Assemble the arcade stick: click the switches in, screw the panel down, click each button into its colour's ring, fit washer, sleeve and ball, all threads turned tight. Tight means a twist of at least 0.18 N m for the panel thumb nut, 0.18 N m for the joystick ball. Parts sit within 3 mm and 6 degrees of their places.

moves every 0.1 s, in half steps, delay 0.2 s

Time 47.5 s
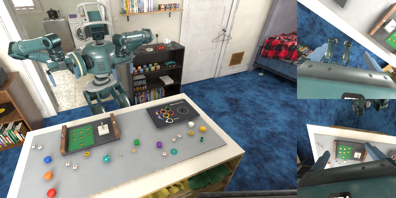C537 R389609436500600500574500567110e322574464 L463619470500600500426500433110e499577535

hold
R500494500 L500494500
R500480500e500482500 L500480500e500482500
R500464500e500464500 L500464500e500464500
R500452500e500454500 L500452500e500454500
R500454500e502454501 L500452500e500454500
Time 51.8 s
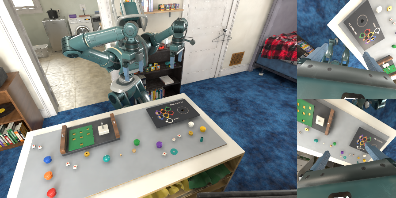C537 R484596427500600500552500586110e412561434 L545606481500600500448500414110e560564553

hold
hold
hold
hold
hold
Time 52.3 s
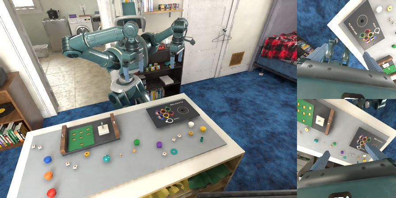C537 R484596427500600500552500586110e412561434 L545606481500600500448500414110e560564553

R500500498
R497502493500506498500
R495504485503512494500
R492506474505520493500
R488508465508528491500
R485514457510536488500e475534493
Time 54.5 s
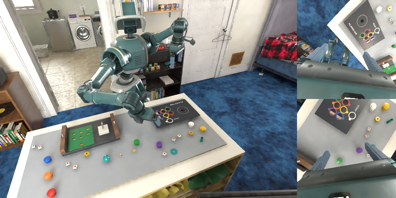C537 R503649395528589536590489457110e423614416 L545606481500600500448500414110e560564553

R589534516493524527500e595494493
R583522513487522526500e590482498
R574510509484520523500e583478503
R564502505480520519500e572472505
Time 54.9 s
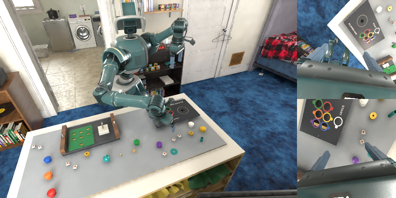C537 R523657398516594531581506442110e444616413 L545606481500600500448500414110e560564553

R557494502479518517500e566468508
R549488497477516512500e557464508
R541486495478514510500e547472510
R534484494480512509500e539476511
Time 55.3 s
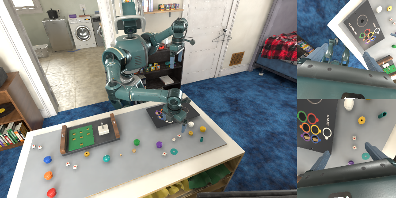C537 R534657399506598518572508431110e460610414 L545606481500600500448500414110e560564553

R525486494485510505500e529478507
R518488493489508504500e523480508
R511492496493504503500
R504496499496502501500
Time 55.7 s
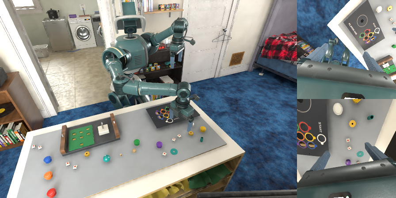C537 R542654398501600502564502424110e469604417 L545606481500600500448500414110e560564553

hold
hold
hold
R500512500500500498460
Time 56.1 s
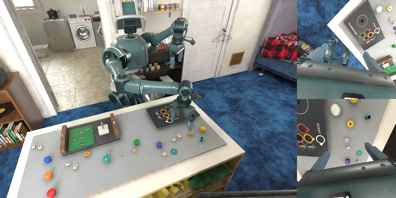C537 R543653397500600500563500423110e471603417 L545606481500600500448500414110e560564553

R500524500500500498460
R498536498500502498460
R498540500500502500460
R498542500500502500460
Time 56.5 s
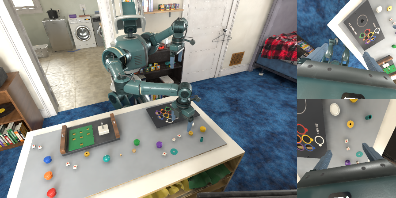C537 R543655397500600500563500422096e470604417 L545606481500600500448500414110e560564553

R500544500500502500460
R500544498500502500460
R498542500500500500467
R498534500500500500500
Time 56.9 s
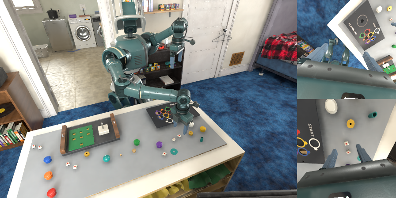C537 R543664397501600500562499422060e470607417 L545606481500600500448500414110e560564553

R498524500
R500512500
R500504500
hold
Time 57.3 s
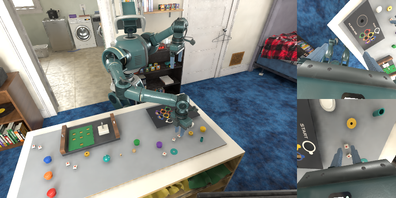C537 R543672397500600500562500421027e470611417 L545606481500600500448500414110e560564553

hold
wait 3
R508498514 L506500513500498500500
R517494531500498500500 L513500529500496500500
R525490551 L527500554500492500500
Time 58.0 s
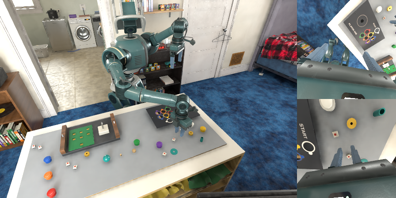C537 R543672397500600500562500421027e470611417 L545606481500600500448500414110e560564553

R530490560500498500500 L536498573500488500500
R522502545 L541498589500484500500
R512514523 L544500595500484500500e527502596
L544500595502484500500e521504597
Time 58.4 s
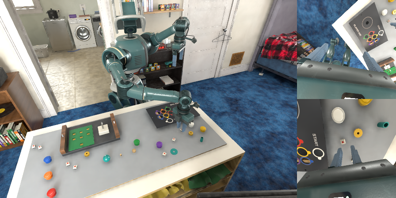C537 R547671406500600500563500422027e473610418 L550606491501600500453500412110e565564563

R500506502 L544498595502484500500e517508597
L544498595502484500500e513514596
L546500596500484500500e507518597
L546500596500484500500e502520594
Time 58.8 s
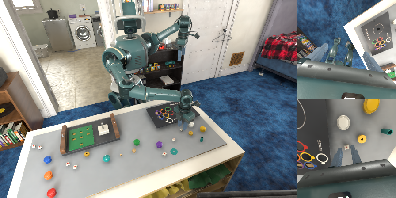C537 R549672409500600500563500422027e474611419 L559606511501600500464500407110e571565584

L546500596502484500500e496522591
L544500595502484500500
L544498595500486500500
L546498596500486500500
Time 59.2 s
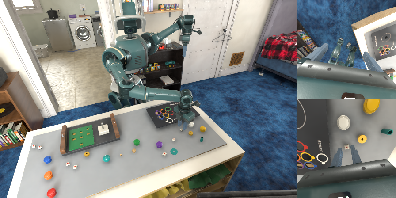C537 R549672409501600500563500422027e474612419 L569606532500600499475500403110e571569604

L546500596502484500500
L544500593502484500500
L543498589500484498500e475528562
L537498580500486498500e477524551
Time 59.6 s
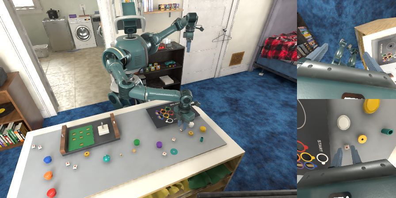C537 R549672409500600500563500422027e474612419 L578606552500600499486499401110e568577621

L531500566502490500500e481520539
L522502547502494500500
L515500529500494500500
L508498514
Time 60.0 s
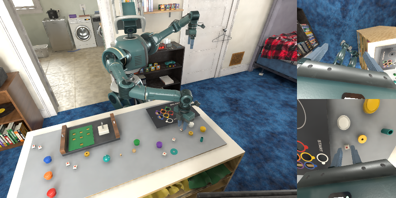C537 R549672409501600500563500422027e474612419 L586606569500600500496500400110e563582633

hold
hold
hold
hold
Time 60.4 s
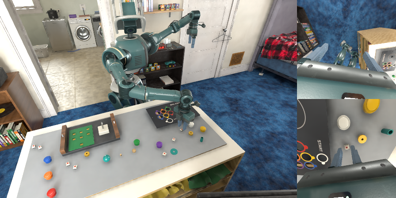C537 R549672409500600500563500422027e474612419 L588606573500600499499499400110e562584635

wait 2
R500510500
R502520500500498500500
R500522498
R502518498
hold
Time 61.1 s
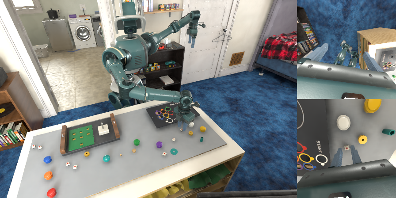C537 R549674409500600500563500422027e474612419 L588606573500600500499500400110e562584635

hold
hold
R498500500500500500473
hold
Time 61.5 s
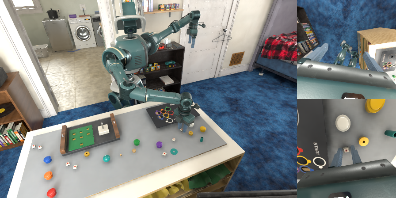C537 R549677409500600500564500423027e475613419 L588606573500600500499500400110e562584635

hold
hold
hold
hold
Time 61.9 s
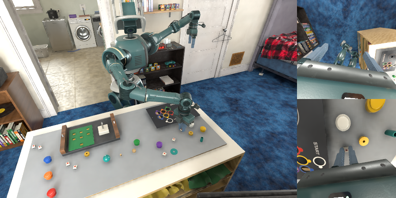C537 R549677409500600500564500423014e474613419 L588606573500600500499500400110e562584635

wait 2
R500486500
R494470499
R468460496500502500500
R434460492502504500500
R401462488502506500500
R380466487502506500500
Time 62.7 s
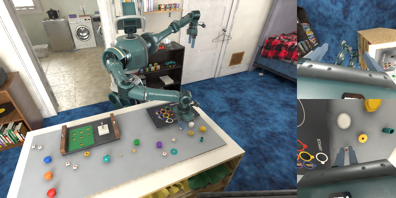C537 R548673409500600500563500423014e471611418 L588606573500600500499500400110e562584635

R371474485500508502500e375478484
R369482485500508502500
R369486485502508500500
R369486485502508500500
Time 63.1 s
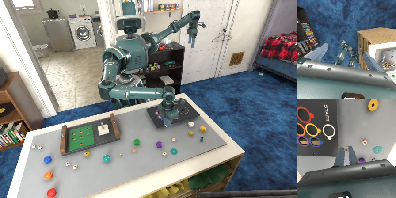C537 R523665406501600500559499420014e448607413 L588606573500600499499499400110e562584635

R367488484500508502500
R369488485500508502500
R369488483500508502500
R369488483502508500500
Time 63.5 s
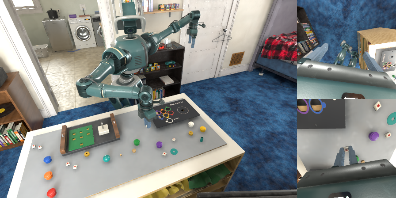C537 R495662402501600500555499416014e421605416 L588606573500600499499499400110e562584635

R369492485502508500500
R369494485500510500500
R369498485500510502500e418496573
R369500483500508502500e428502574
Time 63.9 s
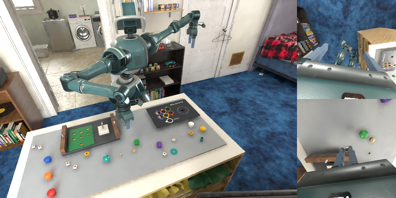C537 R468660399501600501550500413014e398603428 L588606573500600499499499400110e562584635

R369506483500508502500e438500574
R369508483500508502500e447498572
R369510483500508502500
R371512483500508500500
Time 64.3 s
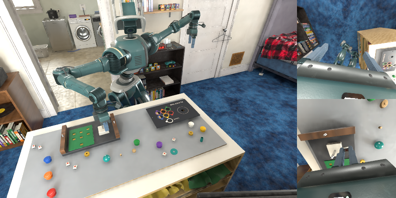C537 R444660396501600500545500410014e382603444 L588606573500600499499499400110e562584635

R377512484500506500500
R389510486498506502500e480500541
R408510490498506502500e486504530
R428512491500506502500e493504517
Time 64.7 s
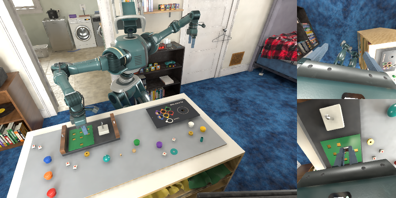C537 R413662392501600501539501408014e374602457 L588606573500600500499500400110e562584635

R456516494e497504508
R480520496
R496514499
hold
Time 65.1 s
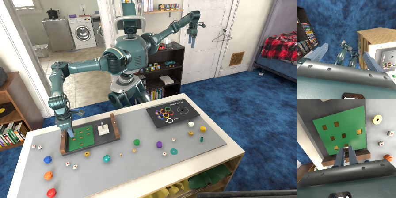C537 R398665391500600501536501407014e372603461 L588606573500600500499500400110e562584635

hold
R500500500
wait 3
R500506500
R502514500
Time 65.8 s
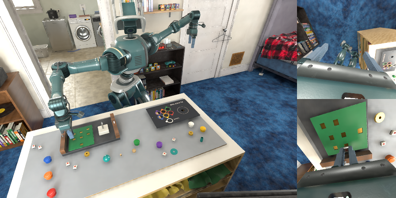C537 R397667391500600500536500407014e372603461 L588606573500600500499500400110e562584635

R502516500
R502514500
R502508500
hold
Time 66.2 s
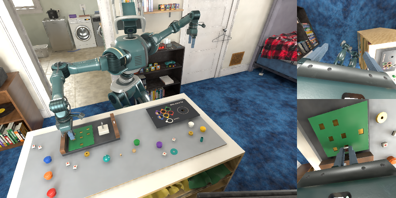C537 R397670391500600500536500407014e372603461 L588606573500600500499500400110e562584635

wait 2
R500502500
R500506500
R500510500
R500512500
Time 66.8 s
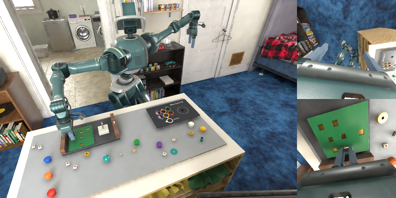C537 R397670391500600500536500407014e372603461 L588606573500600500499500400110e562584635

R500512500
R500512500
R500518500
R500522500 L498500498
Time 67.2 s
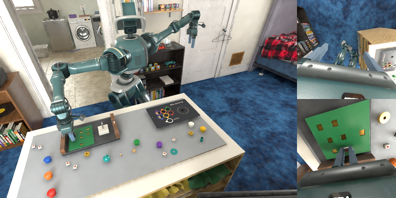C537 R397672391500600500536500407014e372604461 L588606573500600499499499400110e562584635

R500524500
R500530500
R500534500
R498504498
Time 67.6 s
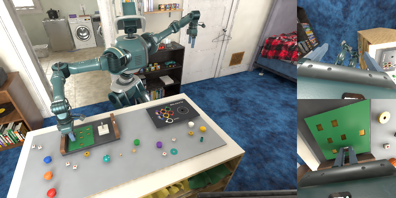C537 R397672391500600500535500407014e373604460 L588606573500600499498499400110e562584635

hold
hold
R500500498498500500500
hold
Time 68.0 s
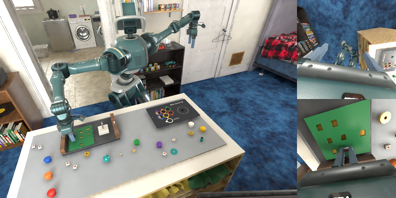C537 R397673391500600501536501407014e373603460 L588606573500600500498500400110e562584635

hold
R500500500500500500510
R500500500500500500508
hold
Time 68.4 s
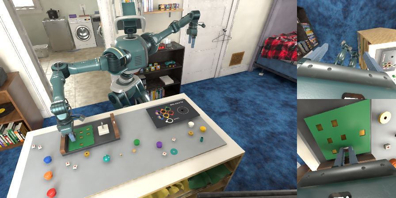C537 R397673391500600500536500407014e373603460 L588606573500600499499499400110e562584635

hold
R500496502
R500484500
R509472497500498500505
R536468494500492500500
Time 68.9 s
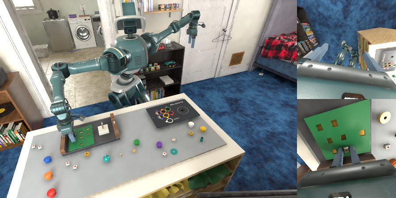C537 R397673391500600500536500407022e373603460 L588606573500600500499500400110e562584635

R569472488500488500500e514498470
R603486482500486500500e526506446
R622498477500484500500e537508431
R630504477500482500500e546506425
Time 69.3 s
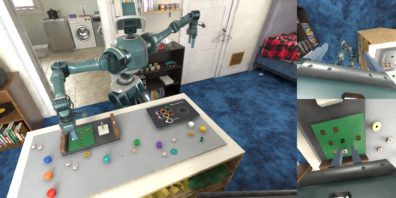C537 R404667389500600500540500408027e374602458 L588606573500600500499500400110e562584635

R630504477500482500500
R630502477500480500500
R630502477500480498500
R630502477500478498500
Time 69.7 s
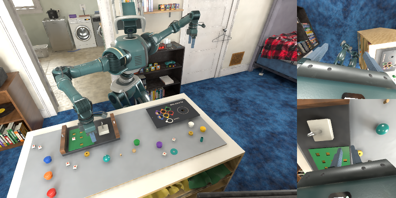C537 R427666385500600500550500413027e383603442 L588606573500600500499500400110e562584635

R630504477500478500500
R630504477500478500500
R630504477498480500500
R628502476498480498500
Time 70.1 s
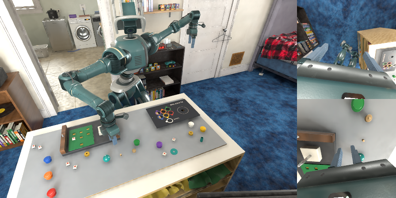C537 R455667380500600501562501422027e400604426 L588606573500600500499500400110e562584635

R629504474500480498500e613506457
R629506474500480500500e624504467
R629504474498480500500e626502478
R620506479498482500500
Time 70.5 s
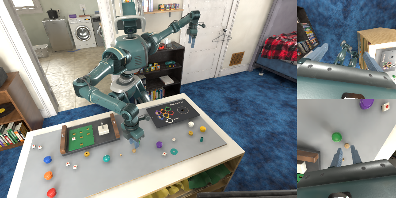C537 R482667375500600501573500432027e423606416 L588606573500600500499500400110e562584635

R607506481498484500500
R588508483498484500500
R565512487498488500500
R534518492
